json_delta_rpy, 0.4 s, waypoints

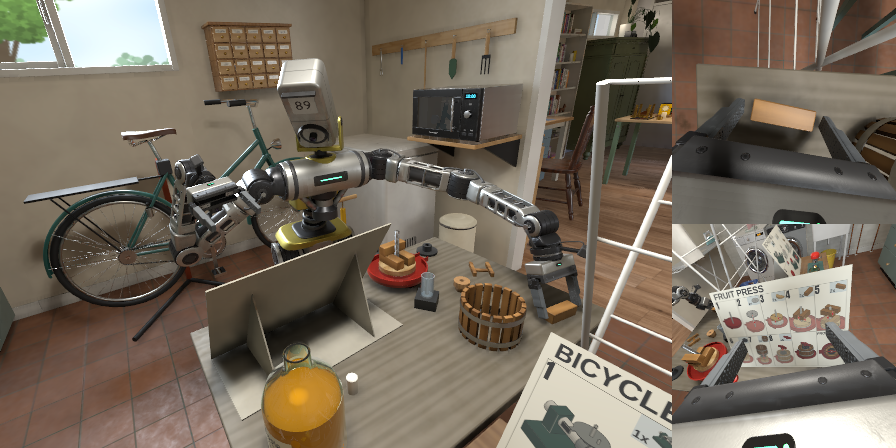R 305 -337 294, 85 34 -41, 35 -93 -3, 110. L 681 337 28, 42 -2 -91, -5 -100 0, 105. Base. Camera 1083 -423 570, -84 37 -39, 43 90 -6

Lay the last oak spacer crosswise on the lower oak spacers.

{"right": {"position": {"x": -0.1, "y": -0.1, "z": 0.0}}, "left": {"position": {"x": 2.9, "y": -0.1, "z": -7.9}, "rotation": {"roll": 0.1, "pitch": -0.2, "yaw": 0.0}}}
